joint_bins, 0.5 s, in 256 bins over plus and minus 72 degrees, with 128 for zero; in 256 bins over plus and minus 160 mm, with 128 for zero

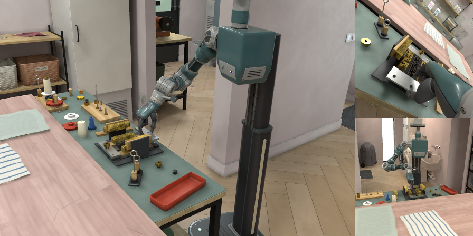R joints 15 41 -43 126 15 -75 43, 438 -89 63, 2 1 -100, 98 22 2, 19, tips 15 23 124, 16 71 125, 6 44 65, -10 41 58, -21 41 52. Torso joints 809. Camera 838 1241 728, -35 -85 -40, -93 37 2

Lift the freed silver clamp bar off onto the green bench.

140 108 117 137 119 98 134 12 128 128 128 128 128 128 128 129 126 128 128 127 128 129 127 128
